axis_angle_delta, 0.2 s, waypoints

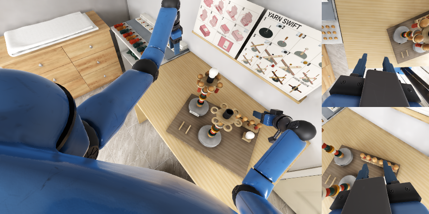R 634 -293 243, 65 26 -71, 37 -93 0, 44. L 749 253 391, 13 -11 -98, -66 -75 0, 48. Base. Camera 94 30 874, 48 23 -85, 43 -90 0

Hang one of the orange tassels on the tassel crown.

right position: 0.0 0.0 0.0
left position: 0.0 0.0 0.0
base: 0.0 0.0 0.0
